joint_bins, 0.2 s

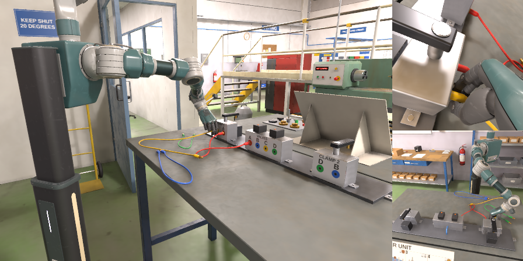R joints 83 35 -116 56 -100 89 -13, 604 -375 42, 22 -11 -97, -73 -68 -9, 0, tips 14 39 123, 23 54 126, 5 49 123, -10 43 56, -22 42 51. Torso joints 805. Base. Camera -684 -754 415, 90 34 -26, 35 -94 -2

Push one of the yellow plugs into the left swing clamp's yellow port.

131 133 126 143 124 128 140 51 129 119 128 128 138 128 128 139 129 128 128 129 128 128 128 128 128 128 128
